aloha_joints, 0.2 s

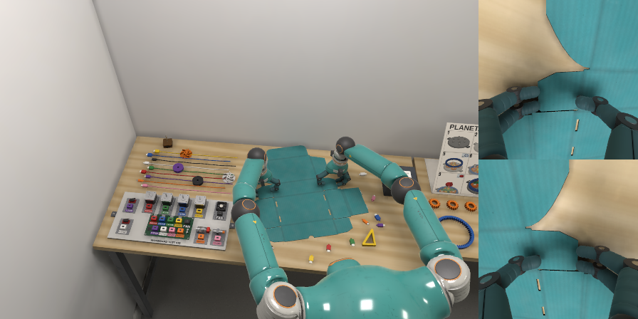R joints 96 30 -83 37 -77 77 -63, 642 -126 5, -1 13 -99, -2 -99 -13, 47, tips 0 -32 130, 12 32 132, -12 32 131. L joints 97 32 -90 36 -69 75 -69, 647 157 6, -1 -14 -99, -1 -99 14, 48, tips 0 32 130, 12 -33 132, -12 -33 132. Torso joints 459. Base. Camera -347 367 1406, 65 -7 -76, -15 -99 -3
[1.700, 0.561, -1.569, 0.631, -1.206, 1.312, -1.213, 0.38, 0.000, 0.032, 0.130, 0.012, -0.033, 0.132, -0.012, -0.033, 0.132, 1.678, 0.515, -1.450, 0.651, -1.341, 1.343, -1.102, 0.37, 0.000, -0.032, 0.130, 0.012, 0.032, 0.132, -0.012, 0.032, 0.131, 0.459, 0.000, 0.000, 0.000]

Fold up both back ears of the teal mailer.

[1.708, 0.571, -1.565, 0.651, -1.202, 1.317, -1.202, 0.36, 0.000, 0.032, 0.130, 0.012, -0.030, 0.132, -0.012, -0.030, 0.132, 1.688, 0.522, -1.445, 0.664, -1.336, 1.351, -1.095, 0.35, 0.000, -0.032, 0.130, 0.012, 0.031, 0.132, -0.012, 0.030, 0.131, 0.459, 0.000, 0.000, 0.000]
